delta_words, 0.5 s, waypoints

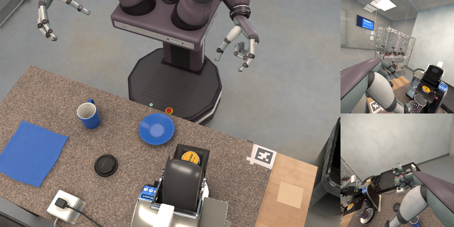R -358 758 782, 59 58 -56, -70 2 -72, 114, tips 15 -24 137, 21 109 141, 4 109 141, -13 110 136, -28 111 118. L 146 830 661, -46 57 -68, -71 22 66, 49, tips 15 4 140, 15 -83 141, 7 -35 80, -9 -32 70, -22 -31 63. Camera 1993, -4 86 50, 100 5 0

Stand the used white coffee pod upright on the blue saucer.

R left 1 down 1 near 1 L left 94 down 47 near 172 tipaway 8 ccw 2 tipright 18 close 4t500495500i500500500m500500500l500499500
